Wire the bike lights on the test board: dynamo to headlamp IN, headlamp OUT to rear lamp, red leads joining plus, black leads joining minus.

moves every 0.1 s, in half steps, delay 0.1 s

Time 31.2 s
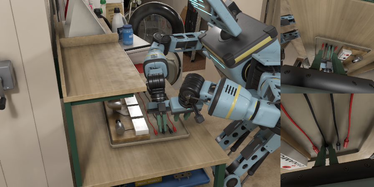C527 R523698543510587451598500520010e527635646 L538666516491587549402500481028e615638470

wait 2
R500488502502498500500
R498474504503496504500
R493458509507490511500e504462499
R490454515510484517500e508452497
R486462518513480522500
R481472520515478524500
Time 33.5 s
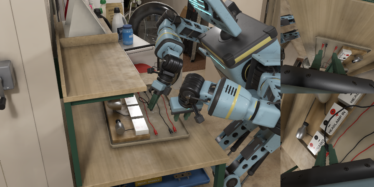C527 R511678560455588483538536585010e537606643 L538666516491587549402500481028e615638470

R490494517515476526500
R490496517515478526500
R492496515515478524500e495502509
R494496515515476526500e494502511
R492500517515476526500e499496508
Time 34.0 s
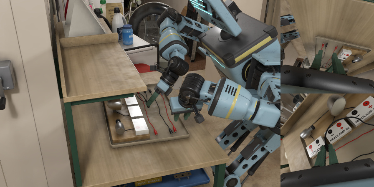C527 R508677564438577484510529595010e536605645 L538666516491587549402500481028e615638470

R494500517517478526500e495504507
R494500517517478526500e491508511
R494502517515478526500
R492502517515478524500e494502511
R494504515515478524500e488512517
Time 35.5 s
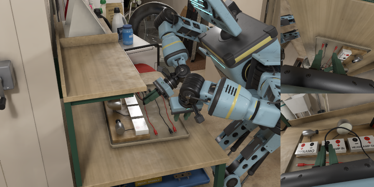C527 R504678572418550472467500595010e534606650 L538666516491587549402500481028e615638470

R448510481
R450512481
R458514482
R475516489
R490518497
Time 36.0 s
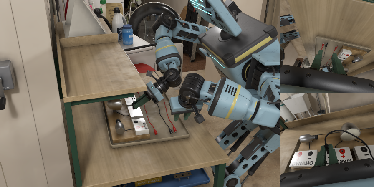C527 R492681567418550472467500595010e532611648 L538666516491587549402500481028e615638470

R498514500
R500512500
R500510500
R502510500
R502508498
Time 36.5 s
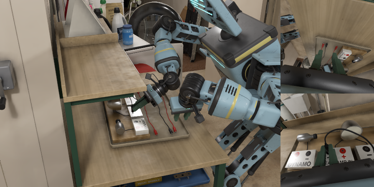C527 R491684567418550472468500595010e531614648 L538666516491587549402500481028e615638470

hold
hold
R502508498
R502512498
R502516498
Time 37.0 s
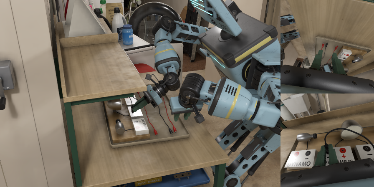C527 R491685567418550472468500595010e531615647 L538666516491587549402500481028e615638470

R500520498501498496500
R500524498e501504496
R500528498501500494500e501506494
R500530498e497516496
R500528498e496514498
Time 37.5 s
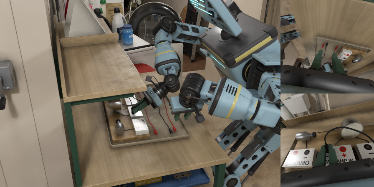C527 R491687567418549472468500595010e531615646 L538666516491587549402500481028e615638470

hold
R500526498503498492500
R500520498
R500514498503498494500
R500506498
R500500498501498496500
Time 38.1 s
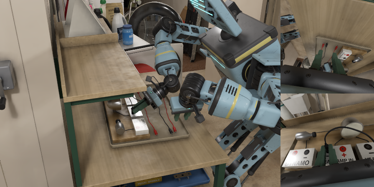C527 R491687567417549472468500595010e531616646 L538666516491587549402500481028e615638470

hold
R500498498
R500498498500500500500
hold
hold
R500502498
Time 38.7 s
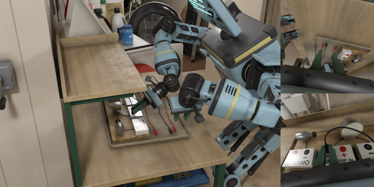C527 R491687567418550472467500595010e531615647 L538666516491587549402500481028e615638470

R500506498500500498500
R500512498
R500518498501500496500
R500524498
R502530498503498494500
R502534498503498492500
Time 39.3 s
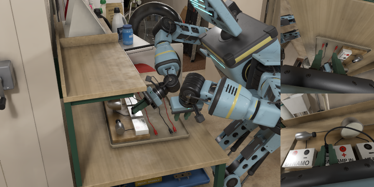C527 R491687567418549472468500595010e531616646 L538666516491587549402500481028e615638470

R500536498
R500538498
R500536498
R500530498503498490500
R500522498503498492500
R500514498503498494500
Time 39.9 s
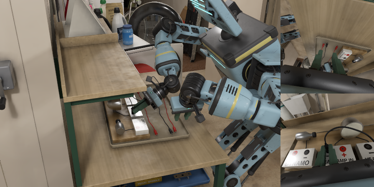C527 R491687567417548472468500595010e531616646 L538666516491587549402500481028e615638470

R500508498501498496500
R500506498
hold
hold
R500504498
R500502498
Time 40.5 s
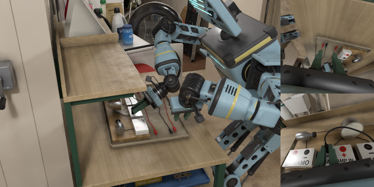C527 R491687567418549472467500595010e531616647 L538666516491587549402500481028e615638470

R500500498
R500498498
hold
hold
R500496498500500500518
hold
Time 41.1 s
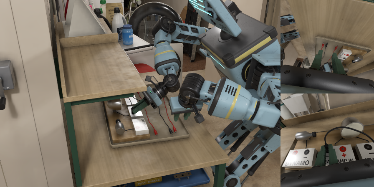C527 R491687567418550472467500594010e531616647 L538666516491587549402500481028e615638470

hold
R500502502
R506496503500502498500
R513488506499504496500
R529474512495508491500
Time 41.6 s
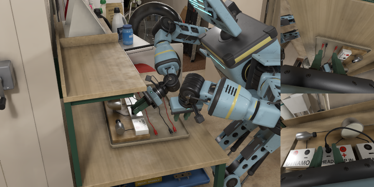C527 R491686567418550472468500595028e531615647 L538666516491587549402500481028e615638470

R546458522492512485500e507462523
R548454536488516480500e505458537
R540462552485522476500e502462551
R526476562485524474500e494478562
R516486567485524474500e491488569
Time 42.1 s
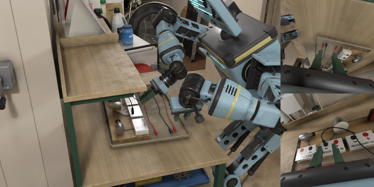C527 R502676575423560477481513597028e532606655 L538666516491586549402500481028e615638470

R509492570485524474500 L497500508
R505494571485524474500 L493500519
R503498571485524474500 L489500539
R503500571483524472500 L482502564
R503500571483524472500 L477502586
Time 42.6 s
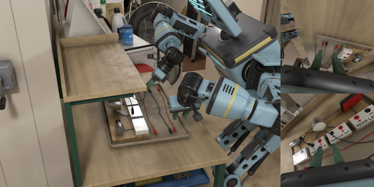C527 R504673594436575483507528596028e529605675 L536666520491587549402500481028e612638470

R503498571485524474500e508504582 L473502597e439488518
R505498569485522474500 L473502601
R505496567485522474500 L473500601
R505496569485524474500 L473502603
R503496569485524474500 L471502603
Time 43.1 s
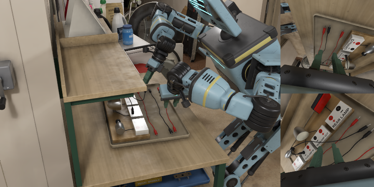C527 R505672613453586483535536586028e531608698 L529666546491587549402500481028e595636476

R505498567485522472500 L471502603e423484547
R505496567485522472500 L471502601e427480551
R503494567485524474500 L473500601
R503494567485524474500e536520567 L473502601
R505494567485524474500e538522563 L471502603
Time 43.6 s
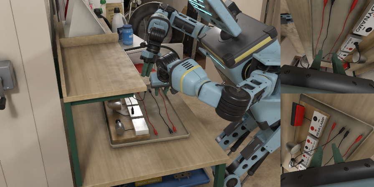C527 R505671632471593479562535571028e538615719 L521667574491587549402500481028e575633489

R506494565485522474500e539526559 L471502601
R504496565485522474500e539528555 L471502601
R503494567485524474500e542526552 L471504603
R504492565485524474500 L473512601
R504492565485522472500 L475520600
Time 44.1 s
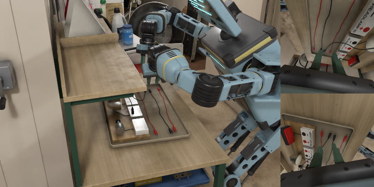C527 R506669650489595469583526550028e549621735 L513668602491587549402500481028e558631509

R504492565483522472500 L476534596e463506584
R502492565485524474500 L478546592
R502492563487522476500 L481554582
R503492557487520476500 L485560571
R502492547488518480500 L487554553
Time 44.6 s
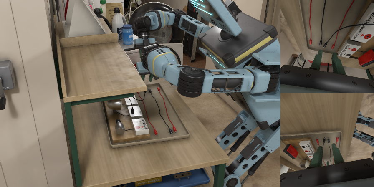C527 R507667668504590457595509529028e559628745 L507677627491587549402500481028e548634532

R500496530494512487500 L494538533
R500498516497506494500 L498520518
hold
hold
hold
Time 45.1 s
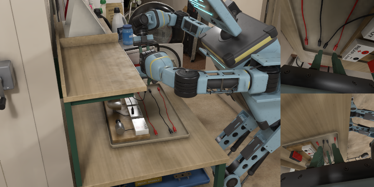C527 R507666675509586450598500519028e563631748 L505686636490587549402500481028e546639540

R500500500 L500504502500504500488
L499512506500508500500
L498522512500514500500e498512516
L500530516500520500500
L501538520500522500500
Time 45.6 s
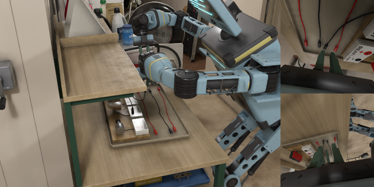C527 R507666675509587451598500519028e563631748 L505689637493586550401500487016e545641542

L501542522500522500500
L499536520500514500500
L500528516500506500500
L498520512
L499514508
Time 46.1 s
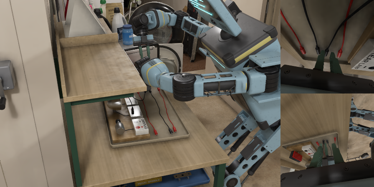C527 R507666675509587451598500519028e563631748 L505698642501587550400500502016e545648549

L499508504
hold
hold
L500504500500500500484
hold
hold
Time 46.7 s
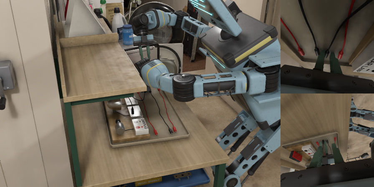C527 R507666675509587451598500519028e563631748 L505700643501586550400500502011e545649550

hold
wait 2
L500492500498500502500
L499476494496502503500
L499458480491508507500e497460494
L499450462484514512500
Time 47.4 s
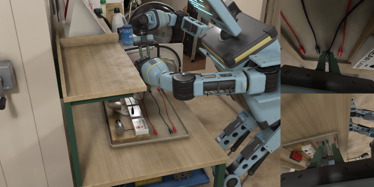C527 R507666676509587451598500519028e563631748 L505697642500588548400498504010e545647550

L496456449480516518500
L498466441477518519500
L498476437475520519500
L498476437475520521500e505454474
Re502494500 L498478439475520521500e508454471
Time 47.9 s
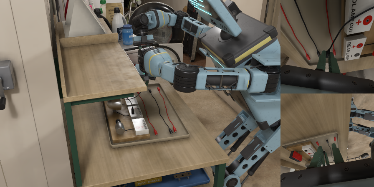C527 R507666675509587451598500519028e563631748 L504687627491595531404484522010e545635544

L498480439475520521500e510460473
L500482439475520521500e512462469
L500484439475520519500
L499484441475520519500
L499486441475520521500
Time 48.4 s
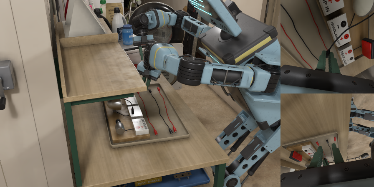C527 R507666675509587451598500519028e563631748 L504681611477597512414474544010e548624536

L502488440475520521500
L501490442475520519500
L501490444475520519500e518470472
L501492444475520521500e520468472
L503494442475520521500
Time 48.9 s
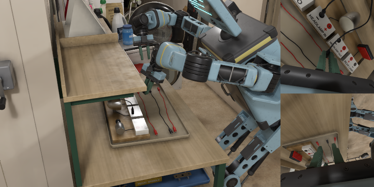C527 R507666675509587451598500519028e564631748 L504678595459591496430472566010e553617527

L503496442477518521500
L503496442477518521500
L503498444475520519500
L503500444475520519500
L505502444475520521500
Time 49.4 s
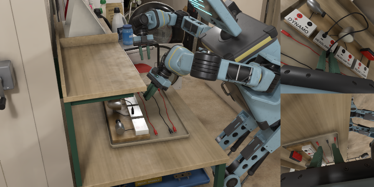C527 R507666675509587451598500519028e564631748 L505677580441579486449477583010e558612518

L505504444475520521500e525488465
L505504444475520521500e525490465
L505506444477518519500e525498461
L505508442477518519500
L505510446477518519500e524522453
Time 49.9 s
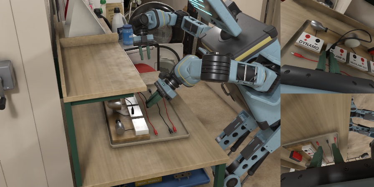C527 R507666675509587451598500519028e564631748 L506678565424562482469489594010e565610508

L506508454480516518500e520536454
L504508468486512512500e517528464
L503504480491508507500
L501502492496504503500
L500500498
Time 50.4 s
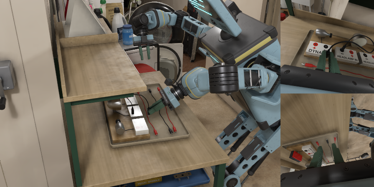C527 R507666675509587451598500519028e564631748 L508680555415551484481500598010e570616498

hold
hold
L488500496
L477500493
L459500489
L447502487
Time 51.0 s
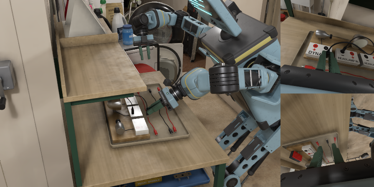C527 R507666675509587451598500519028e563631748 L505680554415550484481500598010e570616498

L445504487
L455508488
L475512493
L490514499
L498514500
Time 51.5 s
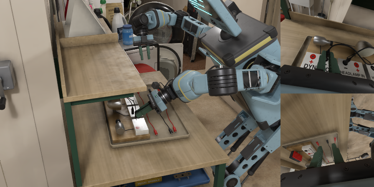C527 R507666675509587451598500519028e563631748 L494682551415550484481500598010e569619498

L500512500
L500510500
L500508500
hold
hold
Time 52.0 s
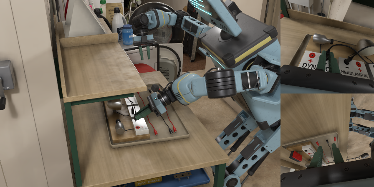C527 R507666676509587451598500519028e563631748 L493685551415550484481500598010e568621498

hold
L500506498
L500510498
L502516498
L502518498501500496500
L502522498
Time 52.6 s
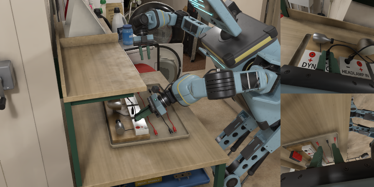C527 R507666676509587451598500519028e563631748 L493686551415549484481500598010e568622498

L502526498e493504507
L502528498501498494500e493504505
L502524498
hold
hold
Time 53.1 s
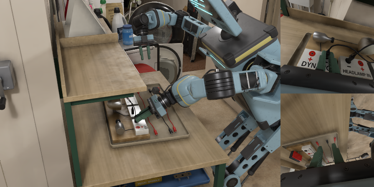C527 R507666676509587451598501519028e563630748 L493687551414549483481500598010e567622499

L502518498
L502510498501500494500
L500504498501500496500
L500498498500500498500
L500496498
hold
